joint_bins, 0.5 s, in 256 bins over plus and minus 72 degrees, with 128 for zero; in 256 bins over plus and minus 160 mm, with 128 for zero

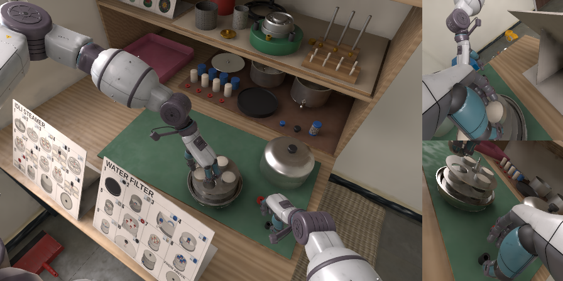R joints 78 71 -79 111 77 -37 -7, 620 -299 72, -1 1 -100, 69 72 0, 38, tips 21 29 153, 34 87 154, 9 87 155. L joints 120 36 -117 111 107 -33 -31, 582 -22 167, 0 1 -100, 3 100 1, 46, tips 21 -23 153, 33 -90 155, 8 -90 154. Torso joints 483. Base. Camera 201 -303 926, 53 34 -77, 58 -82 3

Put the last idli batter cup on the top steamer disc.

128 128 128 128 128 128 128 83 128 128 128 128 128 128 128 128 128 129 122 127 126 123 131 138 68 128 128 128 128 128 128 128 128 128 128 128 128 128
